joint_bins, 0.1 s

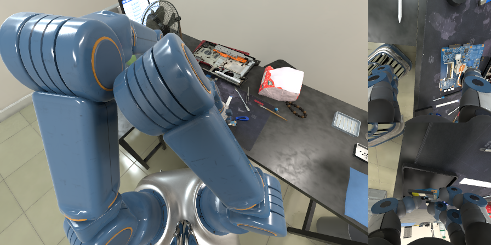R joints -66 56 -71 132 7 30 19, 340 -230 791, -5 -48 -88, 93 -33 13, 16, tips 0 -24 108, 15 23 110, -15 7 110. L joints -42 42 -32 92 8 45 157, 529 11 871, 17 -12 -98, 81 -55 21, 115, tips 0 72 116, 15 -71 117, -15 -71 117. Torso joints 25. Camera 47 -9 1343, 50 -6 -87, -13 -99 0

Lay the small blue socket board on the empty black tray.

130 125 129 130 129 125 127 30 128 128 128 128 128 128 128 128 128 128 128 128 128 128 128 128 255 128 128 128 128 128 128 128 128 128 128
